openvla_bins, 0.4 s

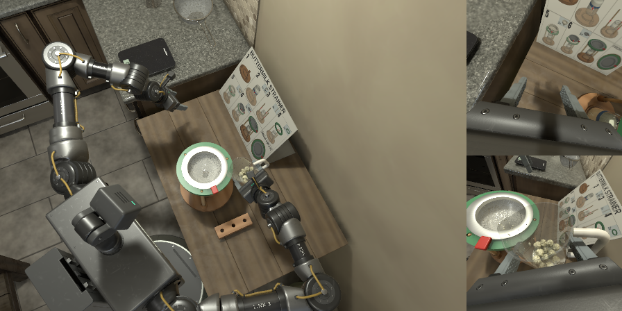R 45 61 1406, -33 -46 82, 74 -67 -7, 84. L -216 -217 1554, 41 4 91, 59 75 -29, 68. Base. Camera 1592, 3 -39 -92

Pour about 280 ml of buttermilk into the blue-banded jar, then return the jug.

135 192 136 114 92 168 171 128 128 128 128 128 128 158 128 128 128
